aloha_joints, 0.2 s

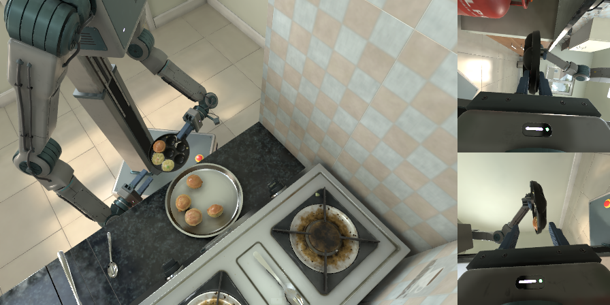R joints -30 19 49 129 -93 -67, 87 -266 675, 44 90 2, 1 2 -100, 63. L joints -9 -12 56 -120 98 -44, 185 -77 679, -42 -90 -8, -3 -8 100, 18. Torso joints 855. Camera 517 -694 1728, -10 47 -87, 99 13 -4
[-0.164, -0.204, 0.972, -2.097, 1.716, -0.774, 0.16, -0.527, 0.326, 0.854, 2.251, -1.625, -1.162, 0.57, 0.855]

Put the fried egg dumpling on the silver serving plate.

[-0.166, -0.198, 0.952, -2.052, 1.720, -0.790, 0.00, -0.688, 0.366, 1.103, 2.236, -1.396, -1.185, 0.57, 0.855]
